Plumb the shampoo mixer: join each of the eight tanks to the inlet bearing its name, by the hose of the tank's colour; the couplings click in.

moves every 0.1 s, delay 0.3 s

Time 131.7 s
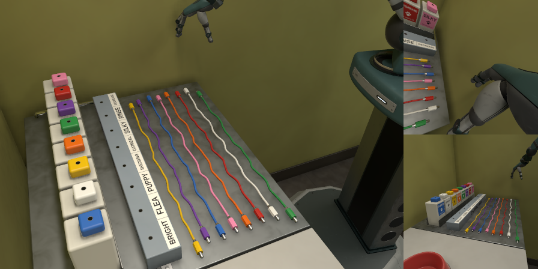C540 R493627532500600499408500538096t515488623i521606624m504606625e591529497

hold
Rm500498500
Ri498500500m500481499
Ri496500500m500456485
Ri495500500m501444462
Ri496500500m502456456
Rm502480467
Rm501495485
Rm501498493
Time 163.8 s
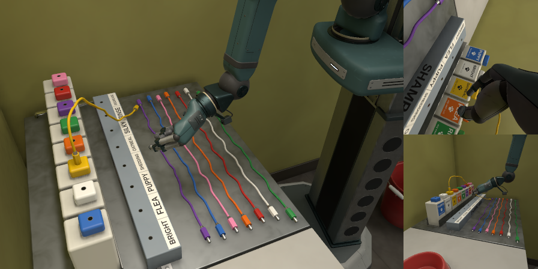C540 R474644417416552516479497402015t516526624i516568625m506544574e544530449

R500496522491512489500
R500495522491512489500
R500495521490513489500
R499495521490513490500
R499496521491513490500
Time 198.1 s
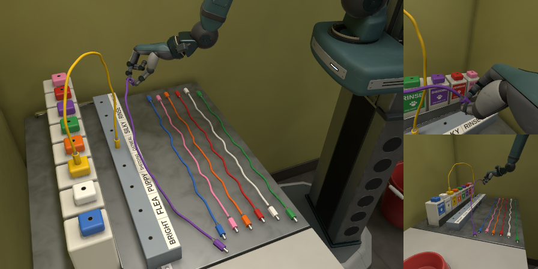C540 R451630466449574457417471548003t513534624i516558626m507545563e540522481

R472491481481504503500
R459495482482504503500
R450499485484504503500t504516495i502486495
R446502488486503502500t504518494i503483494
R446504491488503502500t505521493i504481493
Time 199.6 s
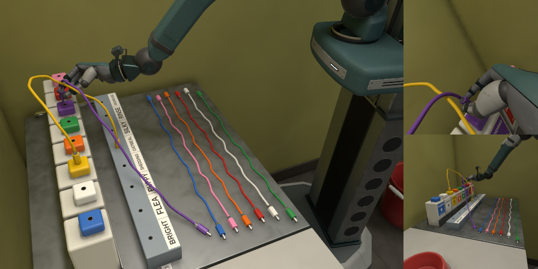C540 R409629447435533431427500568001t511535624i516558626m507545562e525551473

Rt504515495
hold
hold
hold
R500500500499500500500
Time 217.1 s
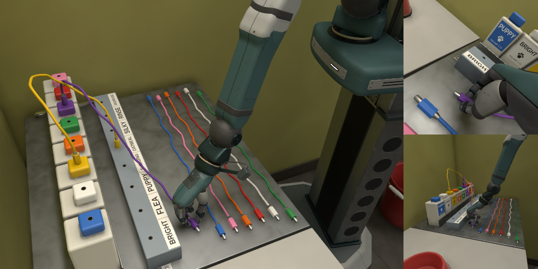C540 R495679381509599486412501452002t515534624i516560625m507544567e545549432

hold
R500500500500500500500m500501499
R500499500t501511496i502490496
R500493500t502519493i503482493m500501501
R500485501t503524490i504477490m500500501
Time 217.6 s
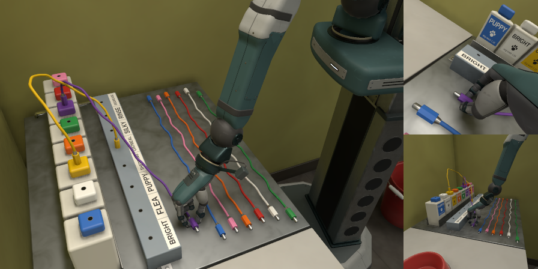C540 R495679381510597480408501460002t515534624i516560625m507544563e544549432

R499477503501498502500
R499472506501496504500t503524490i504476489m500500499
R497473512502494508500
R495478517504491511500t505523491
R494486520505489514500
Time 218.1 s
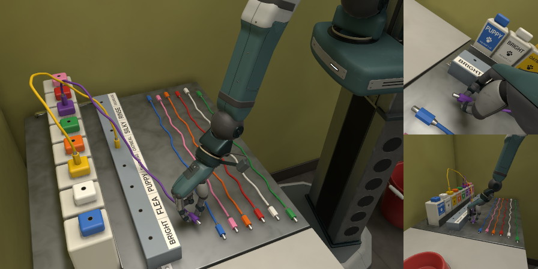C540 R495672382509598481409500458001t514536623i521559625m507545564e546545433

R494490520505489515500
R494493521506490515500
R494494522507490515500
R494495522507490516500t505524490i504477490
R494495522507491516500
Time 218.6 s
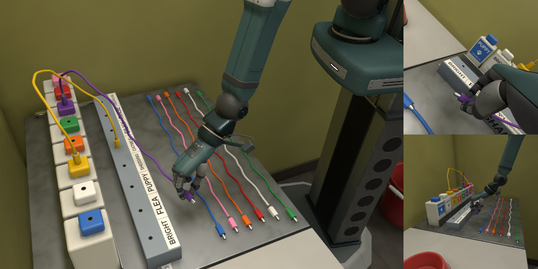C540 R492663391489599487419484443001t514535624i516559625m507545563e547536439

R494494521508491516500
R494494521509492516500
R494495521509492516500
R495496522509493516500
R494496522509494516500
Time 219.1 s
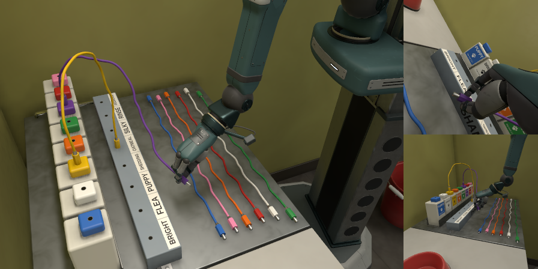C540 R488660402464593496436472428001t515536624i520559625m507545563e545535443

R494495521510494516500t506524490i501476489
R494495521511495516500
R494496521511495516500
R494496521511496516500i504477490
R493496521511497516500
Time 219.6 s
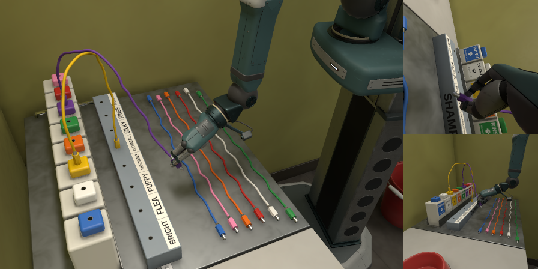C540 R484657413439579505454469416001t516535624i517559625m507545563e542536446

R492497521511497515500
R491497519512498515500
R487497516512498516500t501524490i500476489
R482499511513498516500
R472501503513498515500
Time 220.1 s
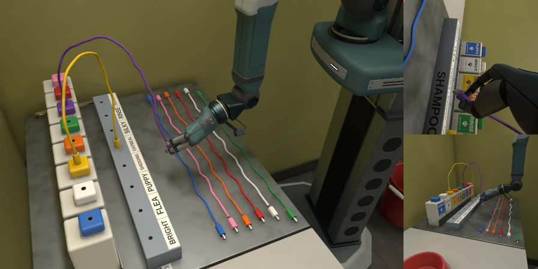C540 R480654424419557513468476408001t519535624i520559625m507545563e538540449

R463502496513498515500
R457504489511498513500
R456506484510498512500
R461509483508498509500
R469512486506499507500
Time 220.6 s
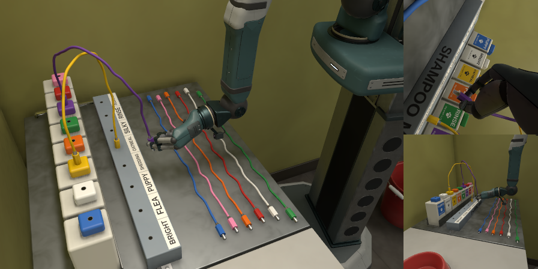C540 R466654426406529520476489403001t518536624i518559625m507545563e533549450

R481514491504499504500
R492514495
R499509497
R501504499500500500500
R500500499
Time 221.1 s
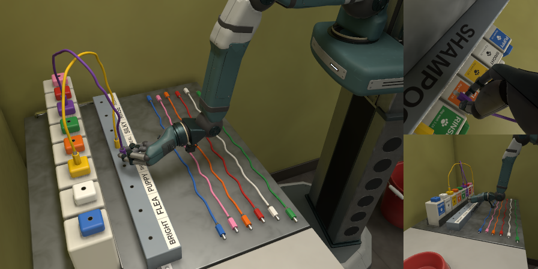C540 R449658420403514520479498402001t518536624i518559625m507545563e530562449

hold
hold
hold
hold
R500502500
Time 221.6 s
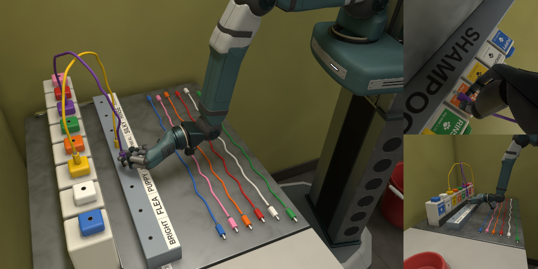C540 R449660419403514520479498402001t518536624i518559625m507545563e529565449

R500503500
R500504500
R500504500
R500505500
R500505500
hold
